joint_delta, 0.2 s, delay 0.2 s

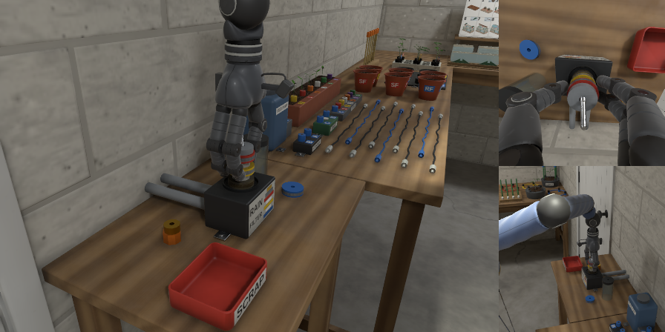R joints 122 14 -113 106 -68 25 74, 699 51 121, 1 0 -100, -28 96 0, 47, tips 0 -35 177, 15 35 178, -15 34 178. Torso joints 516. Camera 272 492 398, 61 -67 -42, -73 -68 2

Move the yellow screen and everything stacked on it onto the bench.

R500500500500500500500478t500502500i500492500m500498500
